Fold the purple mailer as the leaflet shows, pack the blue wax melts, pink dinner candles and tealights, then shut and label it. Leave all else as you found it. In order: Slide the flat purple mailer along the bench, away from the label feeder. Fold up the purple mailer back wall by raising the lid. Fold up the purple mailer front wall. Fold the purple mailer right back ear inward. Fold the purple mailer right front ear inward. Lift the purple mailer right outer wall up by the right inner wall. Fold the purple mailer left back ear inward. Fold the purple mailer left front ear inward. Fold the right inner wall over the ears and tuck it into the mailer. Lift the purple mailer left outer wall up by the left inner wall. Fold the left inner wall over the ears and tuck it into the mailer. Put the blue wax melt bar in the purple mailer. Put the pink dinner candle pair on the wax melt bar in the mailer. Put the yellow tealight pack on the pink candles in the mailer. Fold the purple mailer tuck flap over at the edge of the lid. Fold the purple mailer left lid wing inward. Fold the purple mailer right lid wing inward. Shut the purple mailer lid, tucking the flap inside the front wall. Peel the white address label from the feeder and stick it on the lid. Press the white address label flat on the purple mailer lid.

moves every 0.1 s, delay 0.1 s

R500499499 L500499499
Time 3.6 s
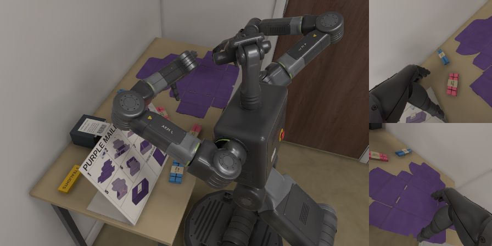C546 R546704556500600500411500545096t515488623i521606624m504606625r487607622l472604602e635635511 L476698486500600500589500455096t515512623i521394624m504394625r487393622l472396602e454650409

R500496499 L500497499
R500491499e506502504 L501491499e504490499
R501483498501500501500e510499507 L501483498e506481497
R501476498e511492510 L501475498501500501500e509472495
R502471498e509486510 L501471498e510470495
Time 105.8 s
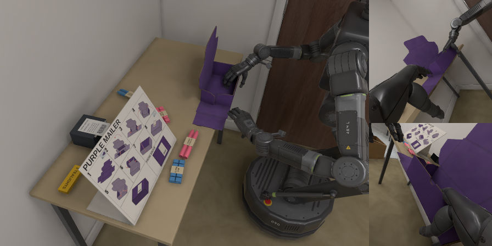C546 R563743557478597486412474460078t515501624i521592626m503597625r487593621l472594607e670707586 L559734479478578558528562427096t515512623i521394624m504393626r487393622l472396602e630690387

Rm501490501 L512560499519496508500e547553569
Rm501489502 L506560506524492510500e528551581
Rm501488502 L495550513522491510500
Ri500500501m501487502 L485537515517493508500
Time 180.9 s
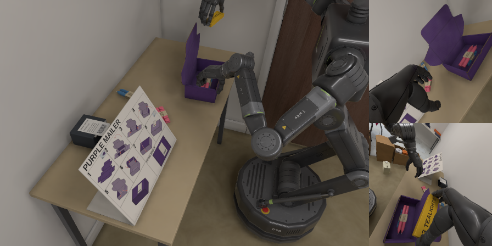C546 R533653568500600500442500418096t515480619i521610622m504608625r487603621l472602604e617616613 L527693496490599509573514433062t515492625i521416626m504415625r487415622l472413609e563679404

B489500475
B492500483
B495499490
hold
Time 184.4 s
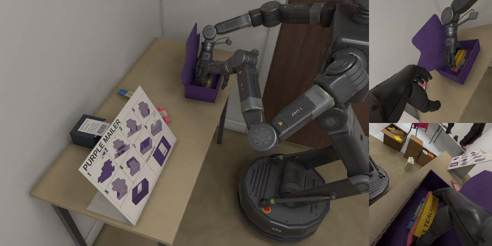C546 R526731559500600500478500402096t515479619i522611622m504609625r487603621l472602604e600658589 L531693502490599510570514429062t515492625i521416626m504415625r487415622l472413609e562679407

Rt500499499i500501499m500502499r500503500l500502499
Rt500499498i500502499m500502498r500503500l500503498
Rt500496497i500506496m500507495r500507497l500505497
Rt500491493i499511492m500509492r500517490l500515489
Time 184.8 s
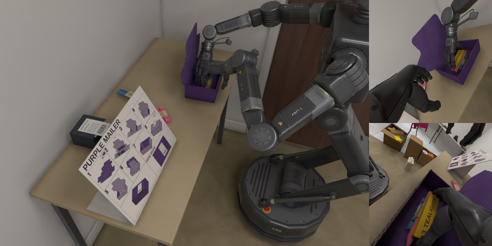C546 R526731559500600500478500402096t515476617i522613621m504612623r487606621l472602603e600658589 L531693502490599510570514429062t515492625i521416626m504415625r487415622l472413609e562679407

Rt499493495m500510492
Rt500498498m500507495
Rr500504497l499505495
Rl499504496
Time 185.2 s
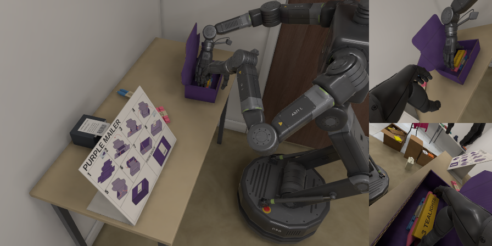C546 R526731559500600500478500402096t515470612i521623613m504623614r487623612l472617593e600658589 L531693502490599510570514429062t515492625i521416626m504415625r487415622l472413609e562679407

R501496500r500501499l499503497
R501480500
R501462500
R501450500e504472515
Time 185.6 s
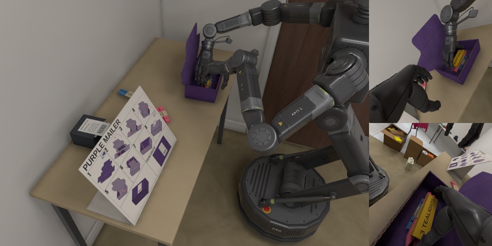C546 R525725559500600500478500402096t515470612i521623613m504623614r487624611l471619591e601655591 L531693502491599510570514429062t515492625i521416626m504415625r487415622l472413609e562679407

R502451500e504472513
R502466500
hold
hold
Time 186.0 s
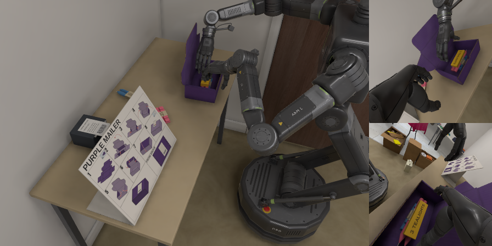C546 R526711559500600501478500402096t515470612i521623613m504623614r487624611l471619591e602647595 L531693502490599510570514429062t515492625i521416626m504415625r487415622l472413609e562679407

hold
hold
R501499500i500499501
Rt500504503i500495504m500498502r500499501
Rt502509507i500489509m500492506r500495504l500498502
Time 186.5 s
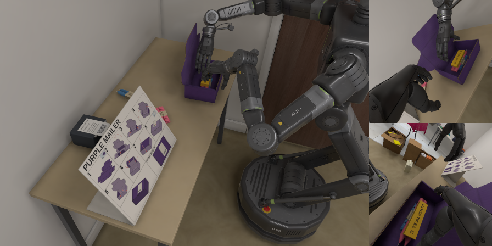C546 R526712559500600500478500402096t515471613i521622614m504623615r487624611l471619591e602647595 L531693502490599510570514429062t515492625i521416626m504415625r487415622l472413609e562679407

Rt497515509i500485509m500491507r500490507l500493506
Rt499514507i500487507m500487508r500486509l501489509
Rt502509504i500491504m500489506r500490506l500492507
Rt502504502r500492504l500494504
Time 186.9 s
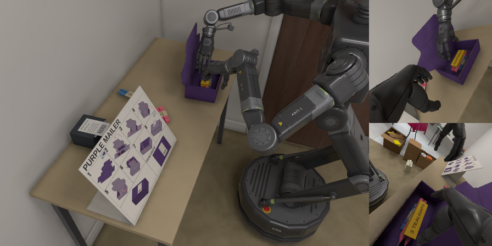C546 R526712559500600500478500402096t515486622i521605625m504610624r487611620l472607600e602647595 L531693502490599510570514429062t515492625i521416626m504415625r487415622l472413609e562679407

hold
Rt499501500
hold
Re501511499
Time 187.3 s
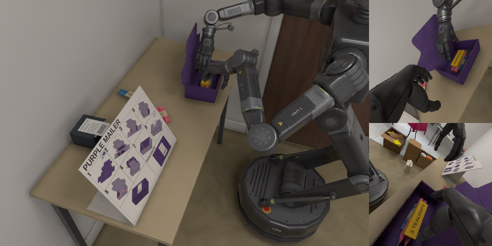C546 R526712559500600500478500402096t516488623i521606624m504606625r487607621l472605602e602647595 L531693502490599510570514429062t515492625i521416626m504415625r487415622l472413609e562679407

Re503519498
Re503524497
Re502522496
Re502520495
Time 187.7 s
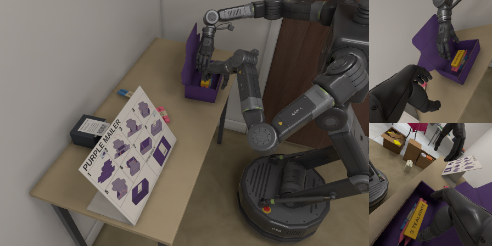C546 R526712559500600500478500402096t516488623i521606624m504606625r487607621l472605602e603655594 L531693502490599510570514429062t515492625i521416626m504415625r487415622l472413609e562679407

Re501521493
Re501521491
Re500521489
Re500520489
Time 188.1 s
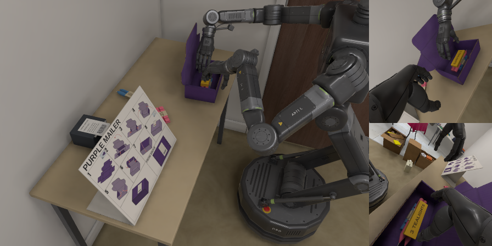C546 R526712559500600500478500402096t515488623i521606624m504606625r487607621l472605602e604663591 L531693502490599510570514429062t515492625i521416626m504415625r487415622l472413609e562679407

Re499519488
Re499516488
hold
hold
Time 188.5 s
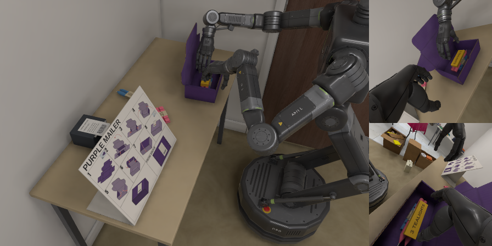C546 R526712559500600500478500402096t515488623i521606624m504606625r487607621l472605602e604668587 L531693502490599510570514429062t515492625i521416626m504415625r487415622l472413609e562679407

hold
hold
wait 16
R508499509497513502500t500511502i500495501m500494500r500493500l500496502 Lt500506500i500494500m500493500r500494500l501497500
R516499517495525503500i500489501m500489500r500488500l500492505 Lt500511500i500488500m500488500r500488500l500492498
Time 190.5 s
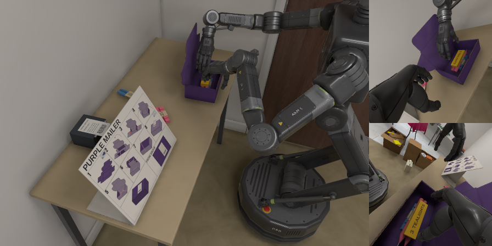C546 R526712559500600500478500402096t515488623i521606624m504606625r487607621l472605602e605669588 L531693502490599510570514429062t515492625i521415626m504415625r487414622l472413609e562679407

R523499524493533505500t500510501i500491501m500488500r500488500l500492504 Lt500516499i500484499m500484500r500487500l500489496
R524498524493533505500t499506500m500495500r500494500 Lr500490500l500490496
R522500524493531505500t499501500r500497500l501496502 Li500494500r500493500l500493497
R519501524494527504500t500506501i500496500m500499500 Lt500502500
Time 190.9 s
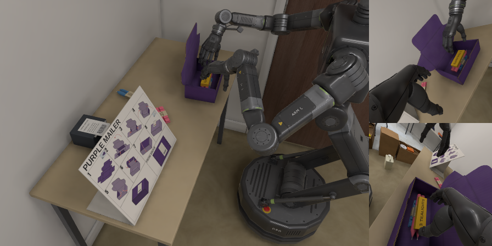C546 R533711567493600493441490420079t515501624i521596626m504595625r487594621l472596606e626679601 L531693502490599510570514429094t515508624i521399625m504399625r487400622l473401605e562679407

R517503527495517503500t500501500i500499500m500498500
R514505532t500503500m500499500 L500498502501498501500
R512508537499496500500t500507500i500498500m500498500 L500494518504491507500
R510510539500488499500t500514500i500493501m500496500 L500490536507482513500
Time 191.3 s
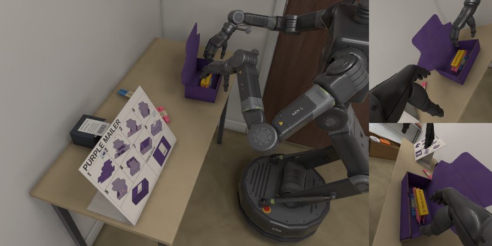C546 R539713578488599490427484434076t515503625i521594626m505594625r487593621l473594607e637680606 L531693502490599510571515431095t515509624i521398625m504398625r487397622l473400605e562680409

R508511540501484499500t500497500i500498500m499499500 L499487549510476517500
R506512536501484499500 L498485551511474519500
R505514525501488499500i500503499m500501500 L494484551512476520500
R504515513501493499500 L491484550511480521500
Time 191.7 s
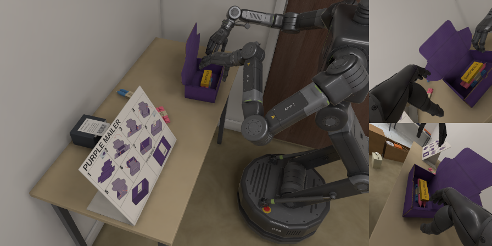C546 R542718593491599488441485421073t515504625i521591626m504592625r487593621l473594607e632677606 L529688520465592515582538457095t515509624i521398625m504398625r487397622l473400605e562688433

R502516503 L484483549510484523500e502501555
R501515500 L478484548508488525500e500494549
R501513499 L472483547508491526500e500490544
Rm499500501 L468485547507493526500e502489543
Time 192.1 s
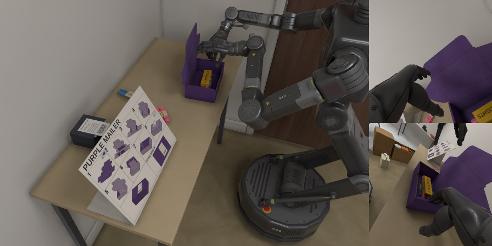C546 R542722595490599488444484419076t515502625i521592625m505593624r487593621l473594608e631678605 L521682539437576516573565479095t515508624i521398625m504398625r487397622l473400605e562687453

Rm499499502 L466485548507493526500e503485545
L467487546506494525500e502479546
R501510499502500497500m498499503 L477490531504496517500e500482532
Rm498498503
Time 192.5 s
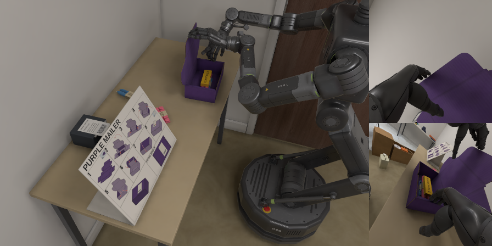C546 R542722595489599487444483419076t515501625i521593625m505593623r487593621l473594608e631679604 L509675557415550515549587491095t515508624i521398625m504398625r487397622l473400605e563680469

L496499500
Rm498498504
hold
hold
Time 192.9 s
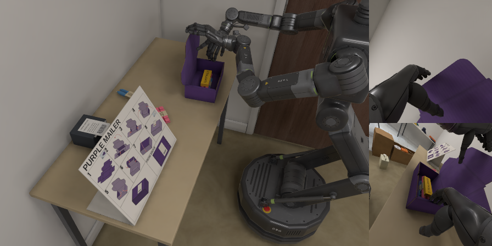C546 R542722594489598486445482418076t515501625i521593625m504592625r487593621l473594608e631679604 L507674558413547515546588492095t515508624i521398625m504398625r487397622l473400605e563680469

hold
Rm498499502 L497501500
L497501500
hold
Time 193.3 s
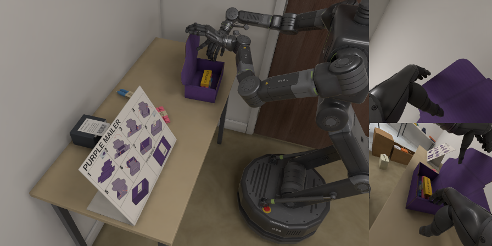C546 R542722595489598486445482418076t515501625i521593625m504592625r487593621l473594608e631679604 L507675558413547515546588492095t515508624i521398625m504398625r487397622l473400605e563680470

hold
hold
L494506501502500507500e499496501
L491512502503500514500e498493504
Rm498499502 L488516502503500516500e499493507
